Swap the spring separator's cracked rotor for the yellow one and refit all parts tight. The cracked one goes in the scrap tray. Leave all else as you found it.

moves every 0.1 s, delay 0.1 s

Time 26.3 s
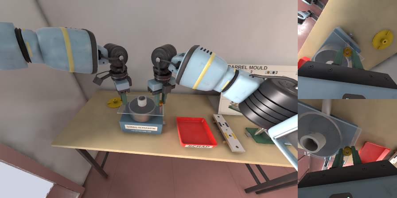C539 R517581341501600500589499546025e573540292 L470580344501600501457499590025e418510289 E502539

L500500500
hold
R500499499500504500500 L500500500500504500500
R500500500500523500500 L500500500500524500500
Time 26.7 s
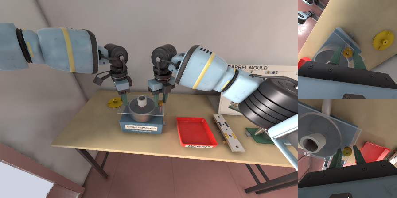C539 R517581341501600500589499546036e573540292 L470580344501600500456500590036e418511289 E502539

R500500500500544500500 L500500500500544500500e496505501
R500500500500554500500 L500500501500553499500
R500500500501555500500 L500500500500555500500
R500500500501556500500 L500500500500556500500
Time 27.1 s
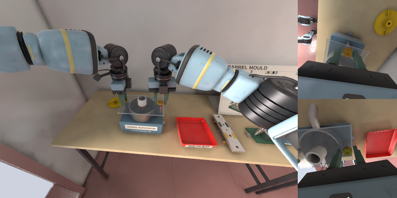C539 R517581341501600499600499493036e573540292 L470580344501600501510499600036e416513290 E502539

R500500500500555500500 L500500500500556499500
R501500500500556500500 L500500500500556499500e496507502
R500500500500555500500 L500500500500555500500
R500500500500555500500 L500499500500555500500
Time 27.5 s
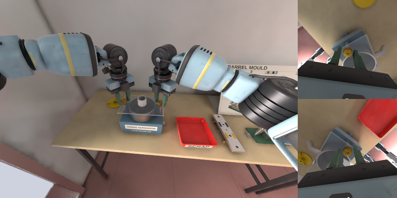C539 R517581341501600500561499421036e573540292 L470580344501600501581499559036e414517291 E502539

R500500500500556500500 L500500500500556500500
R500500500501556500500e501495500 L500500500500556500500
R500500500501555500500 L500500500500555499500
R500500500500556500500 L500500500500555499500
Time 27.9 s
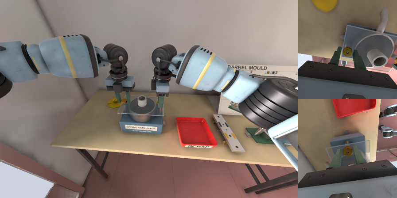C539 R517582341501600500472500404036e573539292 L470580344500600501595500469036e413522292 E502539

R500501500500556500500 L500501500500556500500e499505501
R500500500500556500500 L500500501500556500500
R500500500500555500500 L501499500500555500500
R500499500500556500500 L500500500500555500500
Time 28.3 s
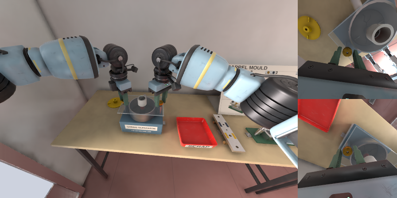C539 R517581341501600500415501447036e573539292 L470580344501600501550501414036e412524292 E502539

R499500500500556499500 L500501500500556500500
R500500500500556499500 L500500500500556500500e499505501
R500500500500555500500 L500500500500555500500
R501500500501556500500 L500500500499556500500
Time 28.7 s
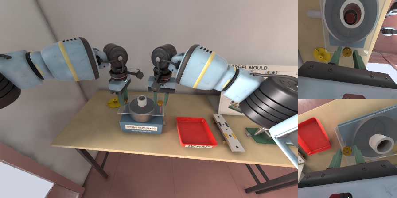C539 R517581341501600499408501538036e573539292 L470580344500600501460501408036e411527293 E502539

R500500500501555500500 L500500500499555500500e501502501
R500500500500555500500 L500500500500556500500
R500500500500555500500 L500500500500556500500
R500501500500556499500 L500501500500555500500
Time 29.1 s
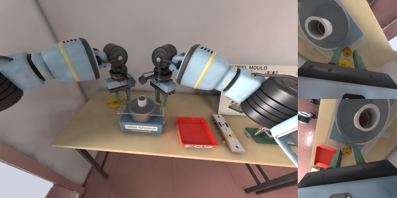C539 R517581341501600500466500594036e573539292 L470580344500600501405501469036e411529294 E502539

R500500500500553500464 L500500500500552500464
R500500500500535500500 L500500500500536500500
R500500500500516500500 L500500500500516500500
R500500501500503500500 L500500501500502500500
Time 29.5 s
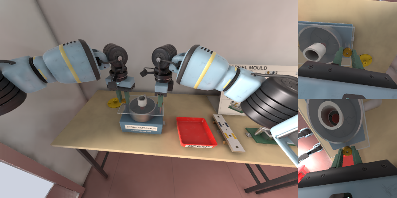C539 R517581341501600500528500596025e573539292 L470580344500600501405500531025e411531294 E502539

R500500501500492500500 L500500500500492500500
R500500501500472500500 L500500500500473500500e500496499
R500500501500454500500 L500500500500455500500
R500500501500446500500 L500500501500446500500
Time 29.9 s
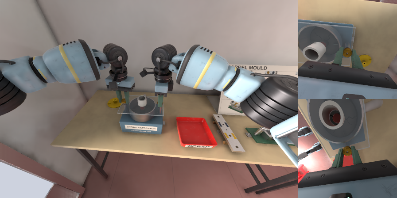C539 R517581341501600500502500600025e573539292 L470580344500600501400500504025e411530294 E502539

R500500501500444500500 L500500501500445500500e502492499
R500500501499444500500 L499500500500444500500
R500500500499445500500 L499500500500444500500
R500500500499444500500 L499500500500444500500
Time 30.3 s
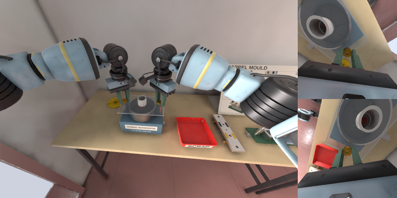C539 R517581341501600500435501576025e573539292 L470580344501600501422501437025e411527293 E502539

R500500500500444500500 L499500500500444500500
R500500500500444500500 L499500500500444500500e501494499
R500500500499444500500 L498500500500445501500
R500500500499445500500 L498500499500445501500
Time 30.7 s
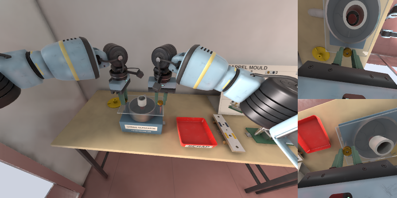C539 R517581341501600500400501492025e573539292 L470580344501600501505501400025e412525293 E502539

R500500500500444500500 L498500499500444501500e501492498
R501500500500444500500 L498500499500444501500
R501500500500445500500 L499500498500444501500
R501500500500445500500 L499500498500444501500
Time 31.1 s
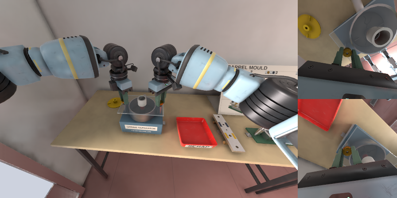C539 R517581341501600500439501420025e573539292 L470580344501600501578500437025e413522292 E502539

R501500501499444500500 L499500498500445500500e502489497
R501500501499445500500 L499500498499445500500
R501500501500444500500 L499500498499444501500
R501500501500444500500 L500500498499444501500
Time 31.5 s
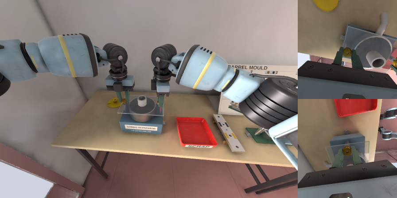C539 R517581341501600500518500402025e573540292 L470579344501600502599499516025e414519291 E502539

R501500501499445500500 L500500498499445500500
R501500501499445500500 L500500498499445500500
R501500501500444500500 L500500498499445501500e505488496
R501500501500444500500 L501500498499445500500
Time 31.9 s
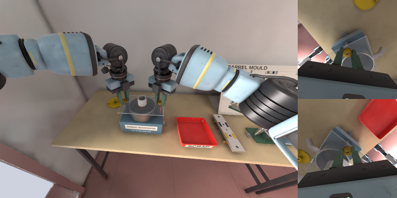C539 R517581341501600500585499448025e573540292 L470579344501600501554498584025e415515290 E502539

R501500501499445500500 L501500498499445500500
R500500501499445500500 L501501498499444500500
R500500501500448500500 L501501499499448500500
R500500501500468500500 L501501499499468500500
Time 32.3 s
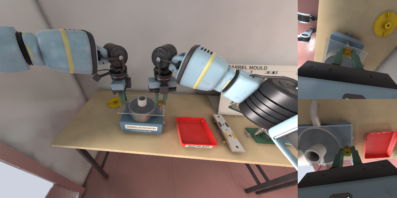C539 R517581341501600499598499518025e573540292 L470579344501600501484499599025e417512289 E502539

R500500501500489500500
R500500501500498500500
hold
hold
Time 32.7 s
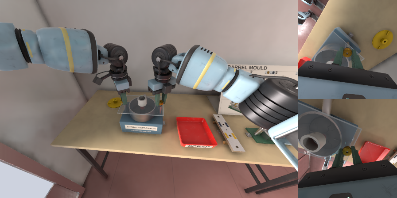C539 R517581341501600499589499546025e573540292 L470579344501600501457499590025e418511289 E502539

R500500501500501500511 L501501499499500500511
hold
hold
hold
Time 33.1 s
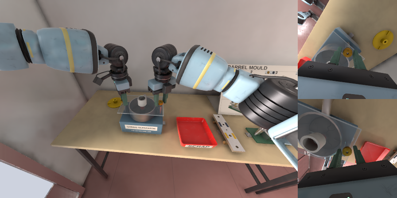C539 R517581341501600499589499546036e573540292 L470580344501600501457500590036e418511289 E502539

R500500500500504500500 L499499500500504500500
R500500500500523500500 L500499500500523500500
R500500500501544500500 L500500500500544500500
R500500500501554500500 L500500501500554500500e496507502
